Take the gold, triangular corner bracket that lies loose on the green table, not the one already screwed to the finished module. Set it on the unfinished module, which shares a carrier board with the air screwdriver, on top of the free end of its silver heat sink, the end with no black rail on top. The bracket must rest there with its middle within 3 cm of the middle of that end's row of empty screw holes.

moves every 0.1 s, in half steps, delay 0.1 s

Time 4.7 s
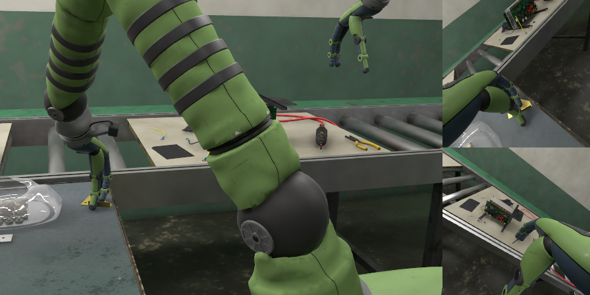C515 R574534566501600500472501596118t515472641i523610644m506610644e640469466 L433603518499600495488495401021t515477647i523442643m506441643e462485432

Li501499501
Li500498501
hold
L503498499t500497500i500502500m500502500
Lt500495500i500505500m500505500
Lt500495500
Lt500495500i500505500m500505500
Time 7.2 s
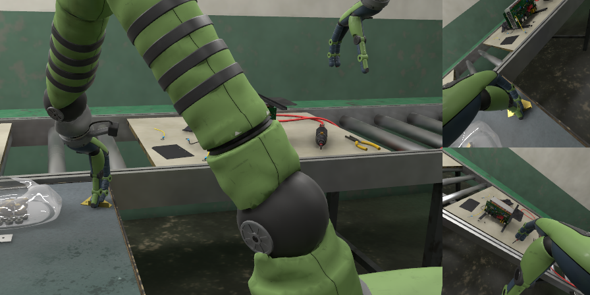C515 R574534566501600499472501596118t515472641i523610644m506610644e640469466 L433603517499600495488495401000t515464646i523451643m506449644e462485432

L501470498
L503448499
L504436498
L504444498
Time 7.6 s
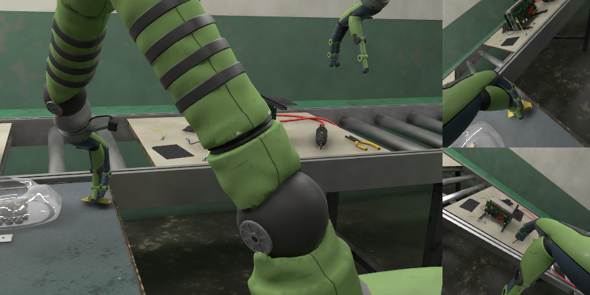C515 R574534566501600500472501596118t515472641i523610644m506610644e640469466 L433600517499600495488495401000t515463646i523451643m506449644e464484430

L504464498
hold
hold
L501498498
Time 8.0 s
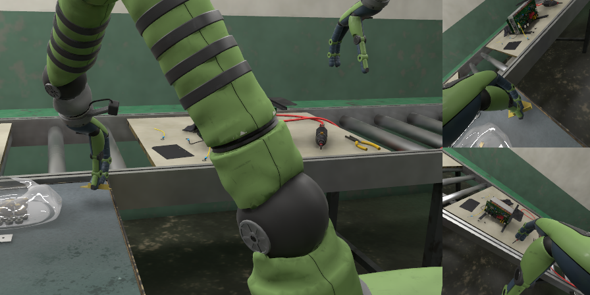C515 R574534566501600499472501596118t515472641i523610644m506610644e640469466 L434593517499600495488495401000t515463646i523451643m506449644e467481428

hold
L505486503502498501500
L510464514504496501500
L522438531506494502500
L534414551509492501500
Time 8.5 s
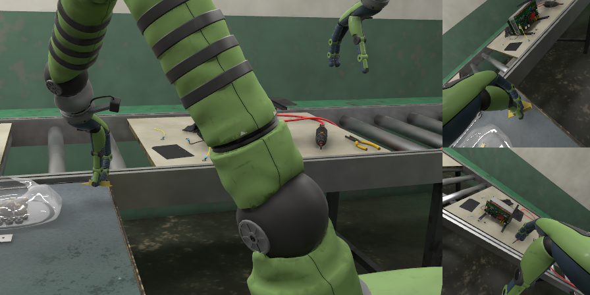C515 R574534566501600499472501596118t515472641i523610644m506610644e640469466 L434591518499600496489496401000t515463646i523451643m506449644e468481427

L544404575509490501500
L551406593509488501500
L557416607509488501500m499504498
L561426614512488500500
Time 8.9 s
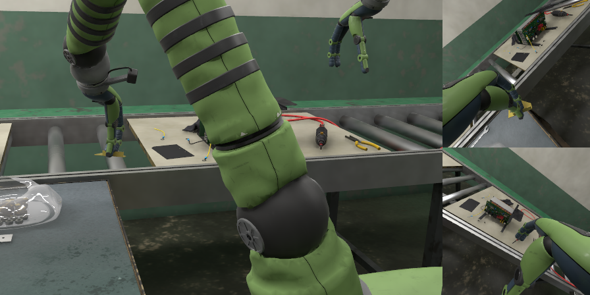C515 R574534566501600500472501596118t515472641i523610644m506610644e640469466 L441577530499600500494500400000t515463646i523451643m506449644e472479427

L565434619512488500500
L570444623512488500500
L572450624511488502500
L574458625511488502500
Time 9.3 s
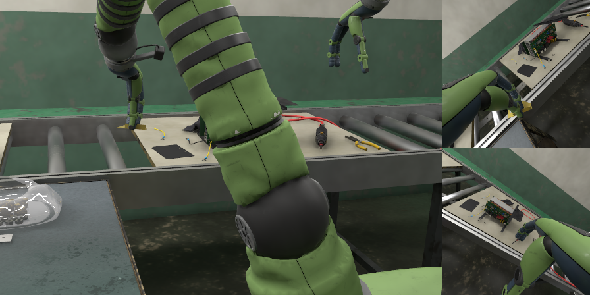C515 R574534566501600500472501596118t515472641i523610644m506610644e640469466 L451567549498600505501505400000t515463646i523451643m505449644e474479434

L573462626512488503500
L573470626513486502500
L571476625513486502500
L570478627512488500500
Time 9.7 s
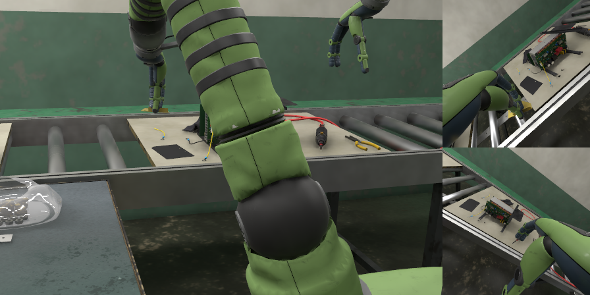C515 R574534566501600500472501596118t515472641i523610644m506610644e640469466 L461561569497599511508511401000t515463646i523451643m505449644e480480447

L570480630511488502500
L568484633511488502500
L570488634512488503500
L571492633513488502500
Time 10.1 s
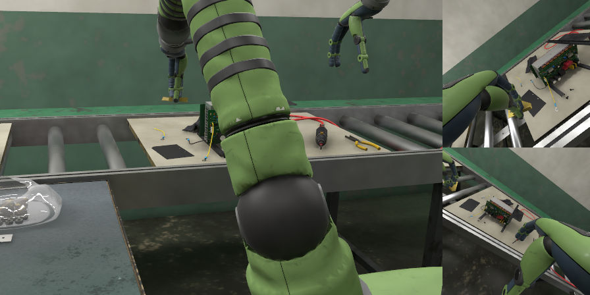C515 R574534566501600500472501596118t515472641i523610644m506610644e640469466 L472559590496599516514516402000t515463646i523451643m505449644e488484462

L575496630513488502500
L576500629512488500500
L574506628511488502500
L571512628511488502500
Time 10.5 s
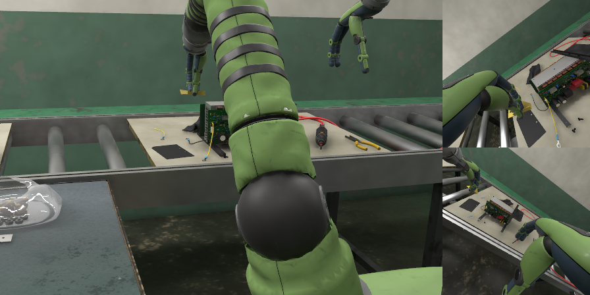C515 R574534566501600500472501596118t515472641i523610644m506610644e641469466 L484558611494598521520522405000t515463646i523451643m505449644e500492479

L569520621512488503500
L562526610511490502500
L553528590
L541528570
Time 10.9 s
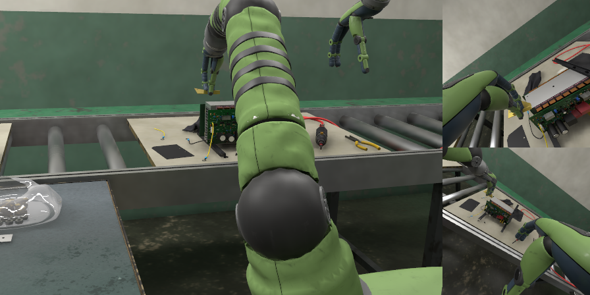C515 R574534566501600500472501596118t515472641i523610644m506610644e641469466 L494561631492596525526527407000t515463646i523451643m505449644e510508495

L526522544504498501500
L514514523
hold
hold
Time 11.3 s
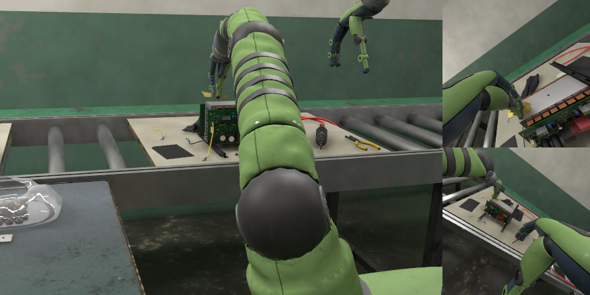C515 R574534566501600499472501596118t515472641i523610644m506610644e641469466 L498565638491596527527528408000t515463646i523451643m505449644e514520503

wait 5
L498498496
hold
Lt502489499i498507497m500505497
hold
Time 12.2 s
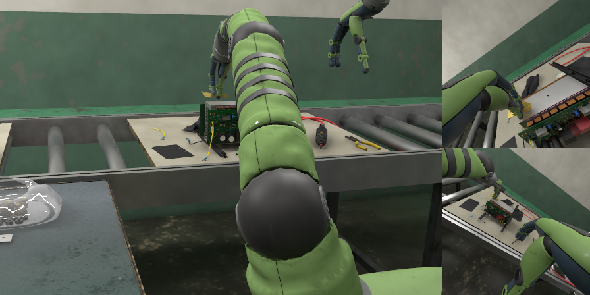C515 R574534566501600499472501596118t515472641i523610644m506610644e641469466 L498565638491596527527529408000t515463646i523451643m505449644e514521503

hold
L499500497
L499504497
L499508497
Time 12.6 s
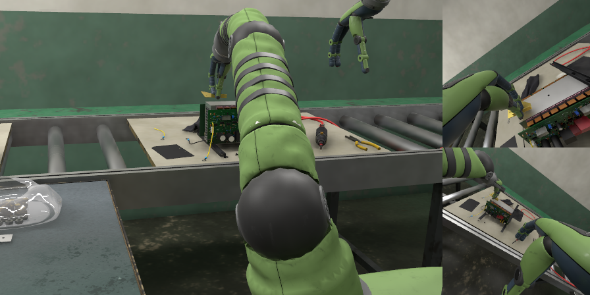C515 R574534566501600499472501596118t515472641i523610644m506610644e641469466 L498565638491596527527529408000t515463646i522451643m506449643e514520503

L499512497
L502512497
L501512496
L499512497
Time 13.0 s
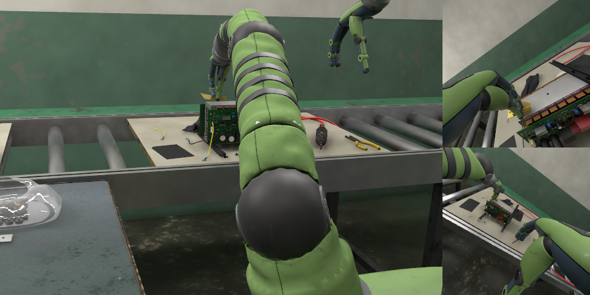C515 R574534566501600499472501596118t515472641i523610644m506610644e641469466 L498567638491596527527529408000t515463646i522451643m506449643e514520503

L499512497
L499514497
L499514497
L499514497
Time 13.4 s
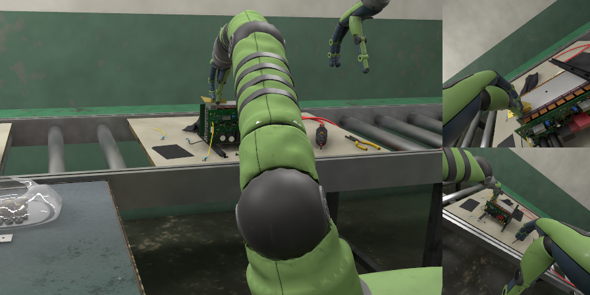C515 R574534566501600499472501596118t515472641i523610644m506610644e641469466 L498569638491596527527529408000t515463646i522451643m506449643e514520503

L499514497
L499516497
L499496497
hold
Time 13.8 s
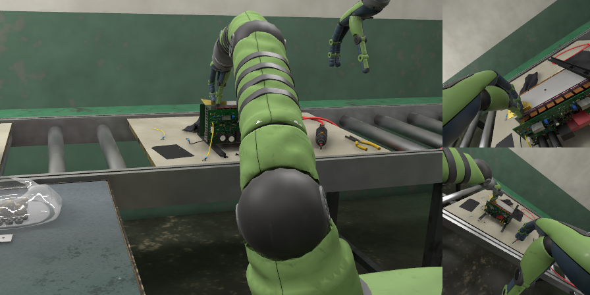C515 R574534566501600500472501596118t515472641i523610644m506610644e641469466 L498571638491596528527529408000t515463646i522451643m506449643e514520503

L498496499
hold
hold
hold
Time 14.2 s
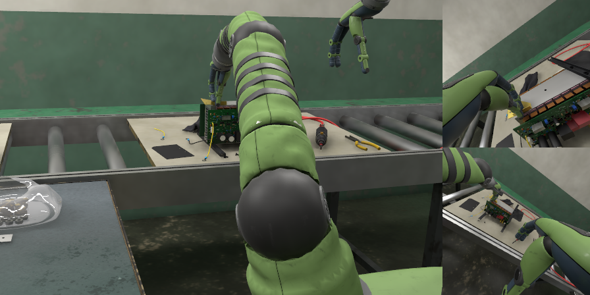C515 R574534566501600499472501596118t515472641i523610644m506610644e641469466 L498571638491596527527529408000t515463646i522451643m506449643e514520503

L501498498t501494499i499504498m500502499
Lt500499500i500501500m500501500
Lt500501500i500499500m500499500
Lt500501501i500498500m500498500
Lt500502501i500498500m500497500
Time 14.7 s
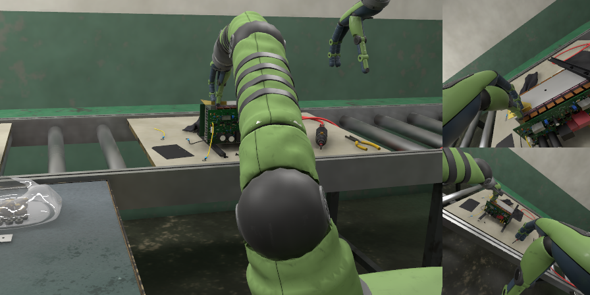C515 R574534566501600499472501596118t515472641i523610644m506610644e641469466 L498571638491596527527529408001t515465646i523450643m506449644e514520503

Lt500502501i500497500m500497500
Lt500509500i500494500m500495500
Lt501510500i500496500m500498500
Lt500508500
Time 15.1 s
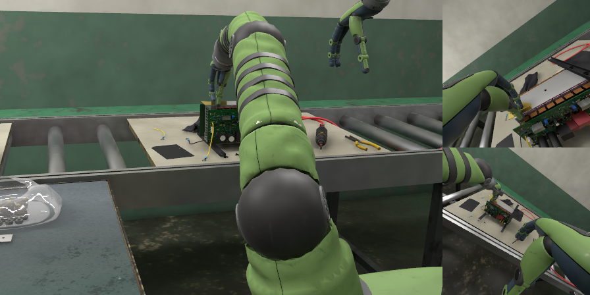C515 R574534566501600499472501596118t515472641i523610644m506610644e641469466 L498571638491596527527529408008t514468647i522446643m506445643e514520503

Lt500502500
L499496497i501500500
L499494497
L499492497
L501488498
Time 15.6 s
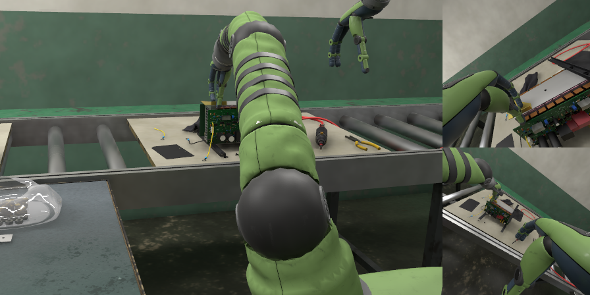C515 R574534566501600499472501596118t515472641i523610644m506610644e641469466 L498570638491596527527529408016t515475647i523444643m506444644e514520503

L501476498t500502500i500498500m500498500
L502458494
L503436485t500505500i500494500m500494500
L504416469t500510500i500490500m500490500
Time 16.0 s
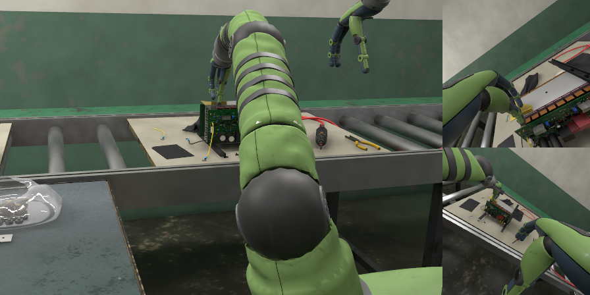C515 R574534566501600499472501596118t515472641i523610644m506610644e641469466 L498568638491596527527529408019t515476647i523442643m506443644e514520503

L506404451t500515499i500486500m500485500
L507404435t500518498i500483500m500483500
L506414425t500517498i500484500m500484500
L505428422
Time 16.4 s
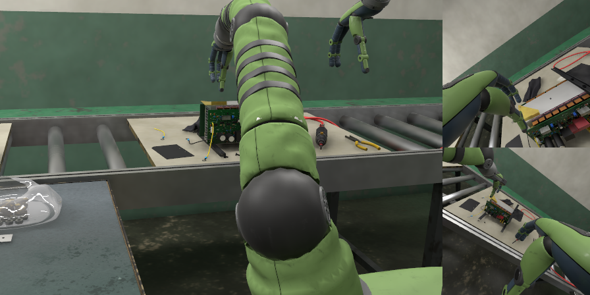C515 R574534566501600499472501596118t515472641i523610644m506610644e641469466 L499554633491596528527529408048t515490646i523428643m506427644e514510497

L504446428
L504462438
L504474454498500499500
hold
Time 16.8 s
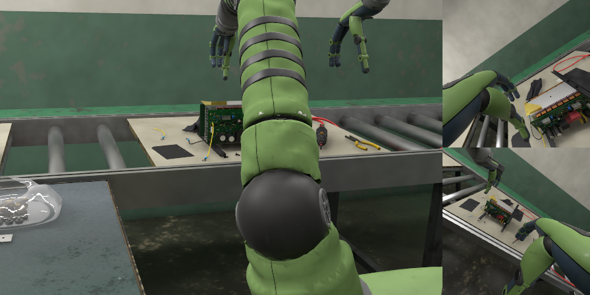C515 R574534566501600499472501596118t515472641i523610644m506610644e640469466 L500545622491596528527529408069t515501645i523417643m506417644e515497486

hold
hold
L499498497
hold
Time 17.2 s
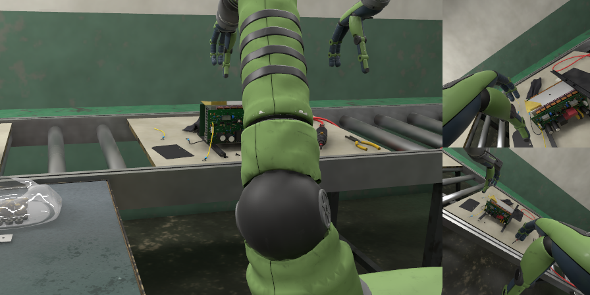C515 R574534566501600499472501596118t515472641i523610644m506610644e640469466 L500543618492596527527528408070t515502645i523417643m506417644e515494483

hold
hold
hold
hold
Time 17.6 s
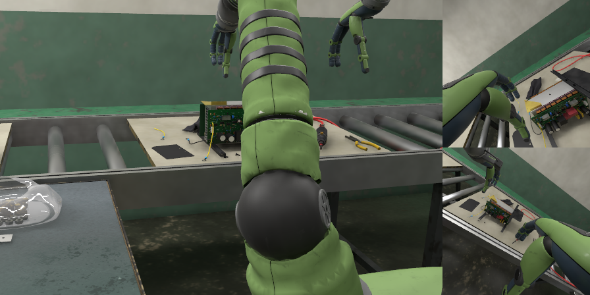C515 R574534566501600499472501596118t515472641i523610644m506610644e641469466 L500543618492596527527528408070t515502645i523417643m506417644e515494483

hold
hold
